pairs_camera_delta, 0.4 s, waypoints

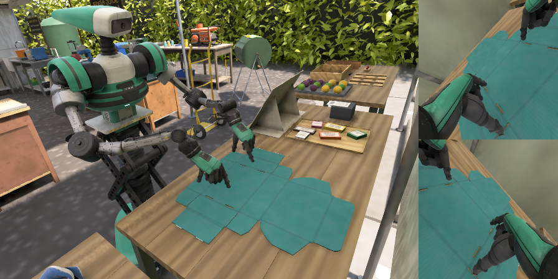R 15 159 888, 9 89 45, 92 10 -38, 72, tips 15 -12 123, 15 105 124, 6 44 74, -10 40 66, -21 39 59. L 146 65 1043, 9 89 46, -60 -32 74, 71, tips 15 12 123, 15 -104 124, 6 -44 74, -10 -40 66, -21 -39 60. Base. Camera 618, -9 -88 -46

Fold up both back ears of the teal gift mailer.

R: position x=+6 y=+45 z=+22 rotation rx=-0.1 ry=+0.5 rz=+0.1 grip=+1 thumb thumb_x=+0 thumb_y=+0 thumb_z=+0 index index_x=+0 index_y=+0 index_z=+1 middle middle_x=+0 middle_y=+0 middle_z=+0 ring ring_x=+0 ring_y=+0 ring_z=+0 little little_x=+0 little_y=+0 little_z=+0 | L: position x=+5 y=+43 z=+22 rotation rx=-0.2 ry=-0.5 rz=+0.1 grip=+1 thumb thumb_x=+0 thumb_y=+0 thumb_z=+0 index index_x=+0 index_y=-2 index_z=+0 middle middle_x=+0 middle_y=+0 middle_z=+0 ring ring_x=+0 ring_y=+0 ring_z=+0 little little_x=+0 little_y=-1 little_z=-1 | base forward=+0 left=+0 turn_left=+0.0
